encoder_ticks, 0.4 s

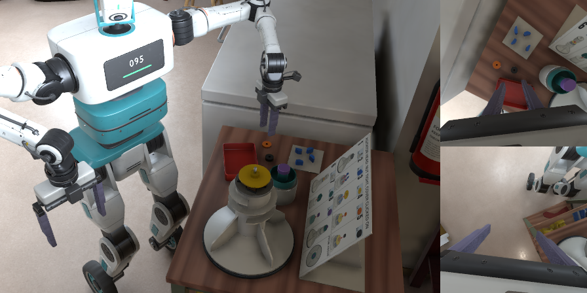R joints -16 121 9 122 112 -67 34, 357 -362 978, 0 0 -100, 0 100 0, 128. L joints 95 82 -105 122 -95 81 112, 354 370 886, 0 0 -100, 95 -32 0, 45. Torso joints 368. Base. Camera 1111 -635 1881, -53 54 -66, 70 71 2
1864,3429,2155,3431,3325,1280,2439,128,3132,2978,850,3432,968,2970,3318,45,368,0,0,2048

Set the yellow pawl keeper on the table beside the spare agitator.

1865,3428,2154,3431,3326,1279,2438,128,3236,2792,851,3369,1074,3022,3427,45,368,0,0,2048
